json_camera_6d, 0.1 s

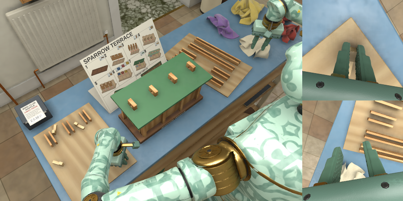R 478 -242 1049, -1 55 84, -98 -18 10, 34. L -112 256 1002, 21 57 79, -18 82 -54, 11. Base. Camera 1005, 0 -55 -83
{"right": {"position": [0.478, -0.242, 1.049], "rotation": [-0.206, 0.816, -0.539, -0.978, -0.178, 0.104], "gripper": 0.034}, "left": {"position": [-0.112, 0.256, 1.002], "rotation": [0.961, 0.034, -0.276, -0.184, 0.821, -0.541], "gripper": 0.011}, "base": [0.000, 0.000, 0.000]}

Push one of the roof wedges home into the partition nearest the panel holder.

{"right": {"position": [0.478, -0.242, 1.049], "rotation": [-0.206, 0.817, -0.539, -0.978, -0.178, 0.104], "gripper": 0.034}, "left": {"position": [-0.112, 0.250, 0.993], "rotation": [0.961, 0.034, -0.275, -0.184, 0.821, -0.541], "gripper": 0.000}, "base": [0.000, 0.000, 0.000]}
